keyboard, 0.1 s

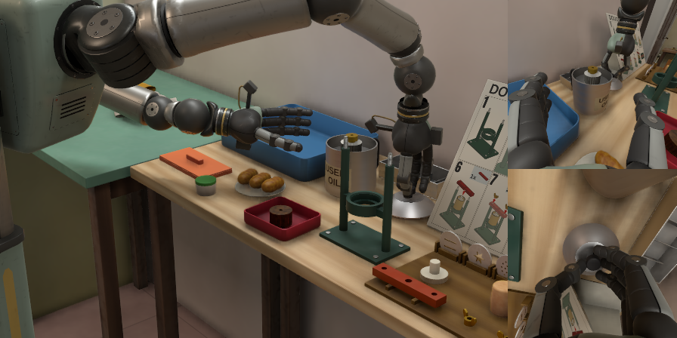R 298 680 1538, 3 100 6, 44 -7 89, 18, tips 0 -17 145, 23 11 146, 0 19 147, -23 11 145. L 85 614 1665, 98 12 -18, -18 1 -98, 126, tips 0 75 145, 23 -74 146, 0 -74 146, -23 -74 146. Base. Camera 1584, -1 38 92, 100 2 0

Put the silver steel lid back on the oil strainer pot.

R> x16
